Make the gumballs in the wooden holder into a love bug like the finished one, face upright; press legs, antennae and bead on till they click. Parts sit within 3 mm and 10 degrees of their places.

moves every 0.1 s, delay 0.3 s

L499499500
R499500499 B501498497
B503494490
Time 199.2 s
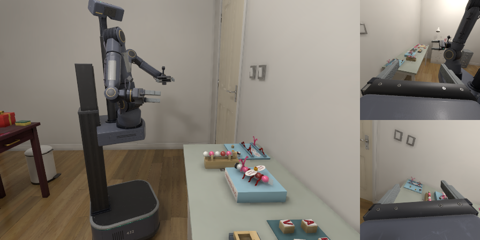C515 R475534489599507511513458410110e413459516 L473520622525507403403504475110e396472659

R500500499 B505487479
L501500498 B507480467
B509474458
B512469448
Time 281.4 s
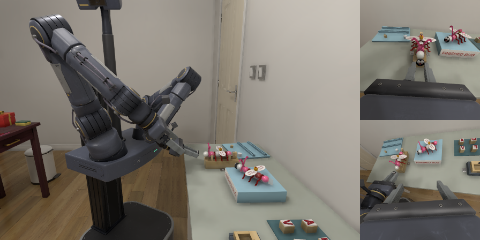C515 R499565404566570527524515404089e402473406 L520597453591542502502501400021e510512475

hold
hold
hold
L500499502
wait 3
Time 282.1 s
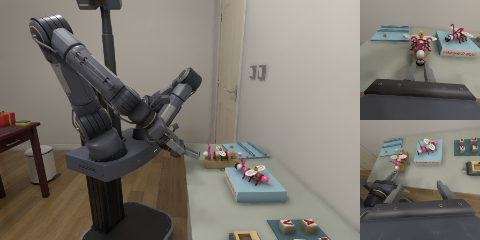C515 R499565404566570527524515404089e402473406 L521598453591542502502501400021e510512475

L504500501
L509499501500500499500
L510499502
L508499502
L506499501
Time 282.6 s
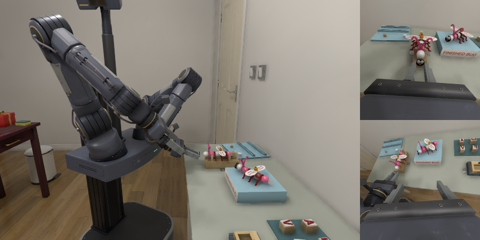C515 R499565404566570527524515404089e402473406 L522598453591542502502501400021e511512476

L505500501
hold
hold
hold
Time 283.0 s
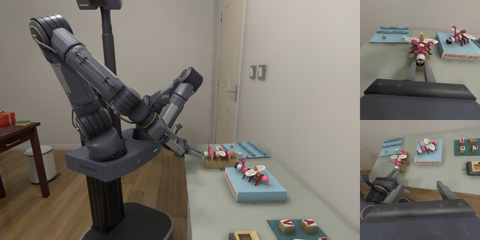C515 R499565404566570527524515404089e402473406 L525598454591541502502501400021e512511477

L499500501
L496500501
L495499501
hold
L499499501
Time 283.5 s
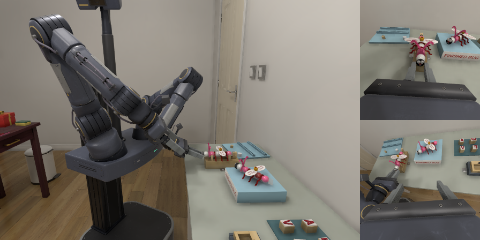C515 R499565404566570527524515404089e402473406 L525598454591541502502501400021e512512477

hold
hold
L501500501
L503500501
hold
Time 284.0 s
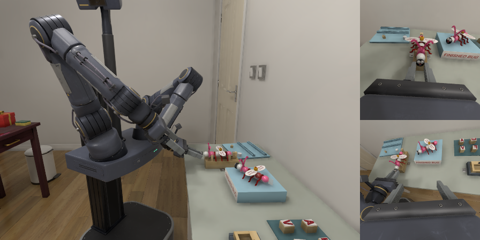C515 R499565404566570527524515404089e402473406 L524598454591541502502501400021e512512476

L501499501
hold
hold
hold
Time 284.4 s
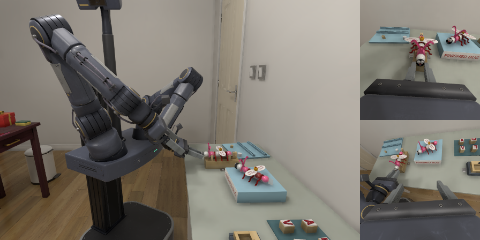C515 R499565404566570527524515404089e402473406 L525598454591541502502501400021e512511477

hold
hold
hold
L500499501
hold
hold
L501500501
hold
hold
L498500501
L495500501
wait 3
L501499501
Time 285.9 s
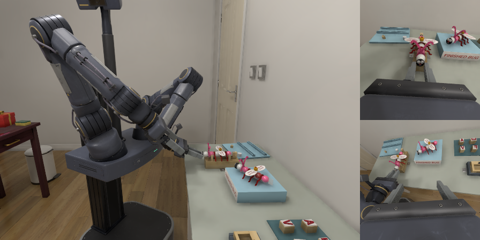C515 R499565404566570527524515404089e402473406 L524598454591541502502501400021e511512476

L503499501
hold
hold
hold
L500499501
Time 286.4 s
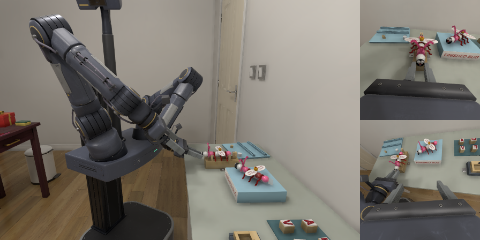C515 R499565404566570527524515404089e402473406 L525598454591541502502501400021e512511477

hold
hold
hold
L500500501
hold
hold
L500499501
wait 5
L501500501
hold
hold
L501499501500500500515
hold
hold
hold
hold
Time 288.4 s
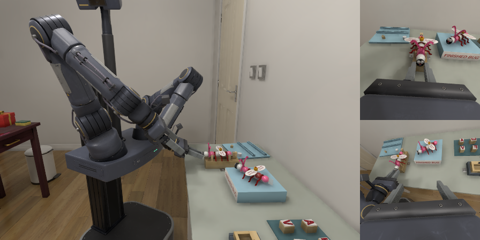C515 R499565404566570527524515404089e402473406 L525598453591542502502501400021e512511477

hold
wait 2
L491497501
L483493500499500501514
L481485500499500505500
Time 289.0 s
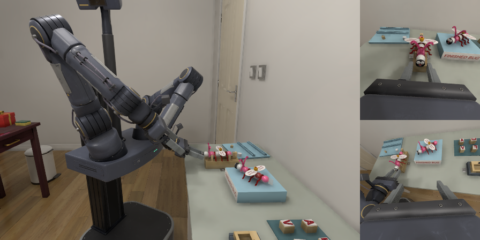C515 R499565404566570527524515404089e402473406 L526598454591541502502501400036e512511477

L483475500499500509533
L487467501499500513500
L490463501499500516534e502464550
L492464501499499515500e501469550
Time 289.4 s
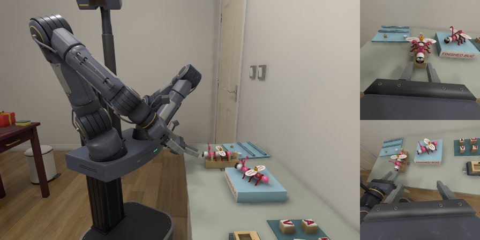C515 R499565404566570527524515404089e402473406 L519592453588548502502500400048e510505481

L493469501500499513511e498476542
L494477501500500510500
L496483501499500507500
L498491501499500504500
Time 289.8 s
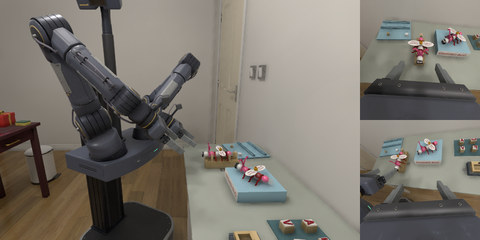C515 R499565404566570527524515404089e402473406 L515578453576565502503500400088e510492500

L499495500
hold
hold
hold
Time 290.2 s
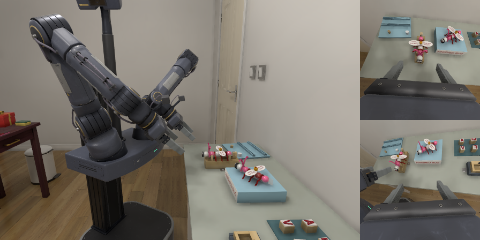C515 R499565404566570527524515404089e402473406 L514573453571570501502499400088e509489507

hold
hold
hold
hold
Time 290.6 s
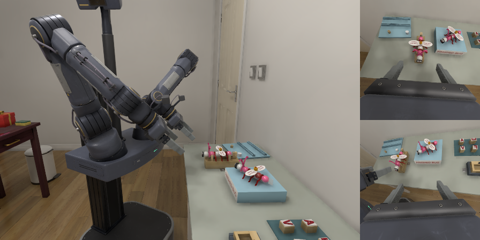C515 R499565404566570527524515404089e402473406 L514573453571570501502499400088e509489506

hold
hold
hold
hold
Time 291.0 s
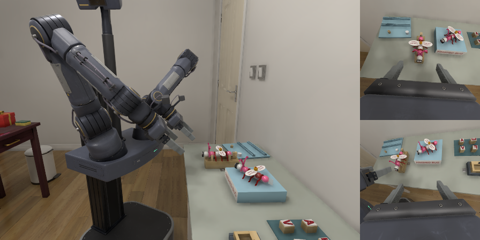C515 R499565404566570527524515404089e402473406 L514573453571570501502499400088e509489506

done
